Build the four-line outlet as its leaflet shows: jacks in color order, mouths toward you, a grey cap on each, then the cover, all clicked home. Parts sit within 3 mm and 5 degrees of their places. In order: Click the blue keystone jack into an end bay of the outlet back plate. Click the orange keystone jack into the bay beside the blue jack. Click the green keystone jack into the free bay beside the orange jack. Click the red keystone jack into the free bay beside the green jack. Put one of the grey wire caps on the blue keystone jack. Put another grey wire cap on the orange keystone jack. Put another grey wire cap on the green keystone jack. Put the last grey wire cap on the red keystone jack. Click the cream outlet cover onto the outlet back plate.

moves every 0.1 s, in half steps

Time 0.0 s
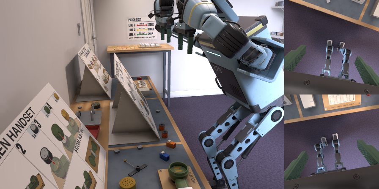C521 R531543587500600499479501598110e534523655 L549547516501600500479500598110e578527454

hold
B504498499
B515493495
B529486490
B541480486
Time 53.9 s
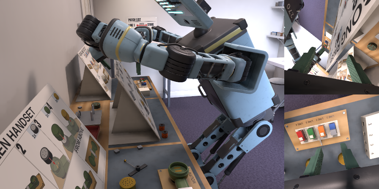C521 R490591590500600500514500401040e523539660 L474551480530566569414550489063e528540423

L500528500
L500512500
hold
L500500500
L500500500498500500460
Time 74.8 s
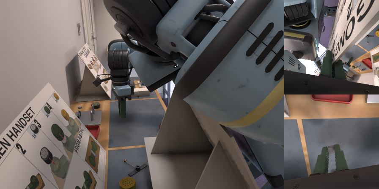C521 R479595449500600500470500595015e492539521 L521532346530565570413549491003e565542292

R515502634500542498500e554504626
R515502636500544498500e567508625
R515502636500546498500e579512619
R517502636500548498500
R515500634502548500500
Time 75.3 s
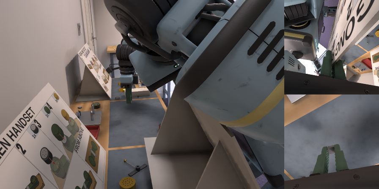C521 R484595486500600499513501599015e511542554 L521532346530565570413549491003e565542292

R513500635502548500500
R513500635500548498500
R515502636500550498500
R513502635502550500500
R513502635502548500500
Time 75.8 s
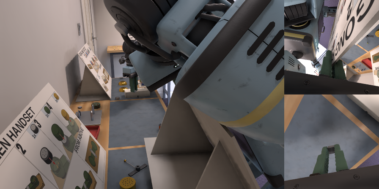C521 R487595524500600500557500582015e540551574 L521532346530565570413549491003e565542292

R513502635500548500500
R513500635500546500500
R512500637500546498500e571526512
R512500637502544499500e556526506 Le498504500
R511500633502542500500
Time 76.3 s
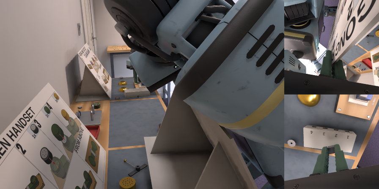C521 R492595561500600499586500551015e562559579 L521532346530565570413549491003e565543292

R511500635502540500500
R513502635502538500500
R509502632502534500500e511504499
R509504626502530500500e498504500
R508512607502524500500e492500500
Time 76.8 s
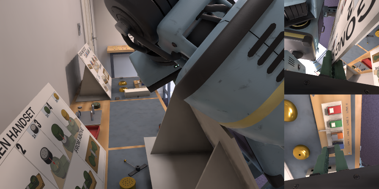C521 R496596596500600499598500520015e568561580 L521532346530565570413549491003e565543292

R506522582502518500500
R502530548502510500500
R499532518502504499500
R497520503
hold
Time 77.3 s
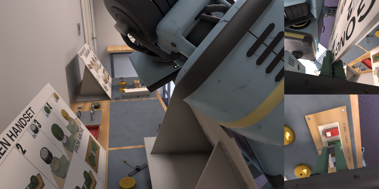C521 R496602605501600500599499513015e567560580 L521532346530565570413549491003e565543292

R500500500
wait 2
R502506500
R501512502
R501512502500500502500
R500508500
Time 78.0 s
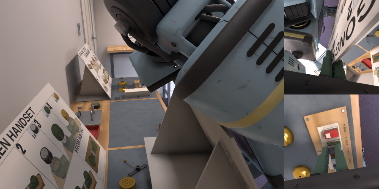C521 R497604606500600500599500513015e568561580 L521532346530565570413549491003e565543292

R500508500
R500510500
R500508502
R501510502
hold
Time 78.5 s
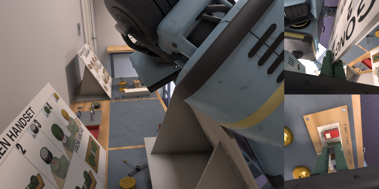C521 R496605605499600500599501513015e568561580 L521532345530565570413549491003e565542292

hold
hold
R501504502500500498514
R501500502500500498507
hold
R500496500
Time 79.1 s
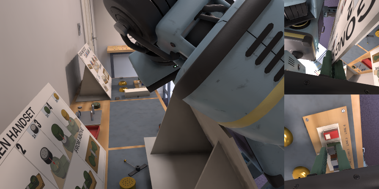C521 R497605606500600500599500513022e568561580 L521532346530565570413549491003e565543292

R500482500
R495466495500500500507
R483458469500494500500
R468456440500488500500
R454470414500484500500
